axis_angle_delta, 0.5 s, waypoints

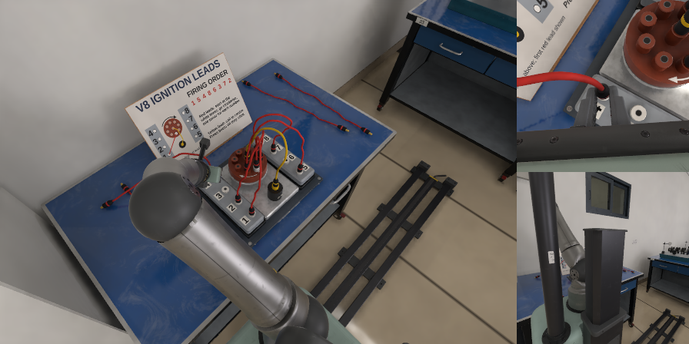R 551 -159 922, 33 -46 -82, -82 -58 -1, 15. Base. Camera 25 131 1768, 41 -39 -82, -70 -72 0

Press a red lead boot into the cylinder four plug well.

position: 0.2 -0.2 -0.8; rotation: -0.67 -0.42 -0.62 1.1; gripper: 0.0
base: 0.0 0.0 0.0
